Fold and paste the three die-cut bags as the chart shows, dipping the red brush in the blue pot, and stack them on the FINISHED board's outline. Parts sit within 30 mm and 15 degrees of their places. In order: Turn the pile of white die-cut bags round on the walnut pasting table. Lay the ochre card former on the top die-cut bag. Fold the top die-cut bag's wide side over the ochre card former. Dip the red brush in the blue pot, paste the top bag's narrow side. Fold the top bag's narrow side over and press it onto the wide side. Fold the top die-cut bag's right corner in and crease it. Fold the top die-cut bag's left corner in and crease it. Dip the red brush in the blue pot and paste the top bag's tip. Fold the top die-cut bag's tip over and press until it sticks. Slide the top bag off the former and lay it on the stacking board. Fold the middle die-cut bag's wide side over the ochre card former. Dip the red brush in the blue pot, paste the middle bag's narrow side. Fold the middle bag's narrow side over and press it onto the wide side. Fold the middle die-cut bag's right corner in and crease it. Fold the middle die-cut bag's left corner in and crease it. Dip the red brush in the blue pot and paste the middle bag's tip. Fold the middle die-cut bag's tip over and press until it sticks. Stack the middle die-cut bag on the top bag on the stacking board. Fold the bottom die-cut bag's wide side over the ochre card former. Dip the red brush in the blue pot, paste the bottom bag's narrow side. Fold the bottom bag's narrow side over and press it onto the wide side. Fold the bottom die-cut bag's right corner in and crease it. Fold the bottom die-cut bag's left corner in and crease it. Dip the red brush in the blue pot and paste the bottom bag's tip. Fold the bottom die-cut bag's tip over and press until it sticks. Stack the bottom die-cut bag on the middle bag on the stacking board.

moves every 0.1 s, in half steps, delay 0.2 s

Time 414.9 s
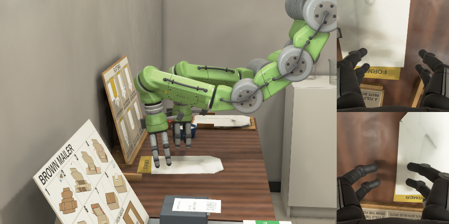C513 R509648722500600499509499400053t519465634i518535635m482535635r482465635e581588750 L492645685517599501504500400105t518560647i518440647m482440647r482560647e557591674

R506504472 L468506538499500497500e451444522
R503504473 L470504537499500497500
R503502484e494504493 L483502523
Re496508498 L496500509502500501500
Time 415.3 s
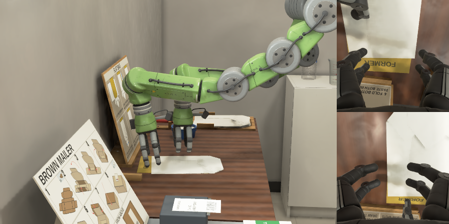C513 R509650716500600499508499400053t519465634i518535635m482535635r482465635e580587747 L484647692520598500503499400105t518560647i518440647m482440647r482560647e547582678

Le498496499
hold
hold
hold
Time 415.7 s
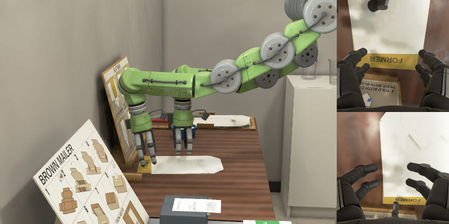C513 R509650714500600499509499400053t519465634i518535635m482535635r482465635e580588746 L481648695521598501503500400105t518560647i518440647m482440647r482560647e544578680

hold
L504496500
hold
L504496500
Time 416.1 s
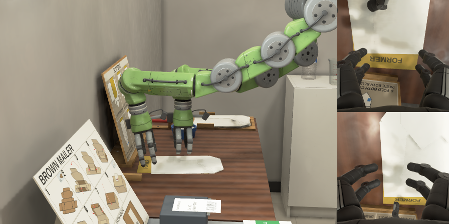C513 R509650714500600499509499400053t519465634i518535635m482535635r482465635e580587747 L481648695521598501503500400105t518560647i518440647m482440647r482560647e544578680

hold
hold
R513520499498506499500
R522540501498510499500
